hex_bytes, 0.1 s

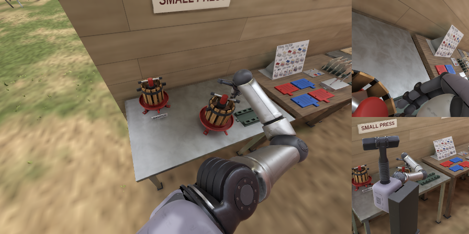R 324 458 502, 0 100 0, 65 0 76, 6, tips 14 30 105, 20 49 106, 5 50 106, -8 34 56. Base. Head -40 52. Camera 713, 0 79 61, 100 0 0

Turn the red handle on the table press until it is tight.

84571A804800800800ECF800800800800800800800800800800800800800800800800800
